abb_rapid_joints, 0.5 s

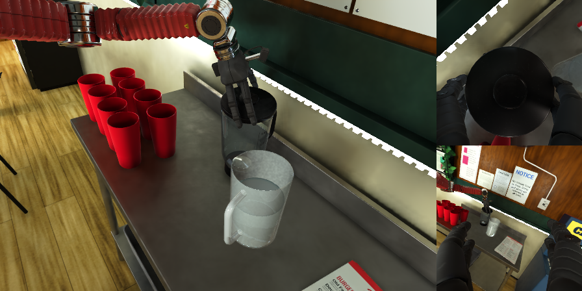R joints 34 21 3 116 101 -83 39, 455 -108 518, 13 99 -7, 92 -10 37, 126, tips 18 -74 147, 18 74 147, -18 74 147, -18 -74 147. L joints -34 64 47 92 -120 78 -83, 336 752 227, 30 26 -92, 41 -90 -12, 126, tips 19 78 144, 18 -77 144, -18 -76 144, -18 77 143. Torso joints 617. Camera 630 83 638, -39 69 -60, 86 51 3
T_ROB_R: MoveAbsJ [34.4,20.5,2.8,115.9,101.1,-83.2,38.7], vmax, fine, tool0;
T_ROB_R: g_MoveTo 126.1;
T_ROB_R: Set_thumb [18.4,-73.8,146.7];
T_ROB_R: Set_index [18.4,73.6,146.7];
T_ROB_R: Set_middle [-18.4,73.6,146.7];
T_ROB_R: Set_ring [-18.4,-73.6,146.7];
T_ROB_L: MoveAbsJ [-34.2,64.2,46.5,91.8,-120.2,77.8,-83.4], vmax, fine, tool0;
T_ROB_L: g_MoveTo 126.1;
T_ROB_L: Set_thumb [18.7,77.9,143.6];
T_ROB_L: Set_index [18.4,-77.1,143.6];
T_ROB_L: Set_middle [-18.4,-75.8,144.1];
T_ROB_L: Set_ring [-18.4,76.7,143.5];
Set_torso [617.2];

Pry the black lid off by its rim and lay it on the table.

T_ROB_R: MoveAbsJ [34.5,20.5,2.7,115.8,101.1,-83.2,38.7], vmax, fine, tool0;
T_ROB_L: MoveAbsJ [-34.6,64.1,48.9,91.0,-116.9,82.1,-84.6], vmax, fine, tool0;
T_ROB_L: g_MoveTo 124.3;
T_ROB_L: Set_thumb [18.4,58.8,148.8];
T_ROB_L: Set_index [18.4,-45.7,151.0];
T_ROB_L: Set_middle [-18.4,-46.2,151.3];
T_ROB_L: Set_ring [-18.4,46.2,150.7];
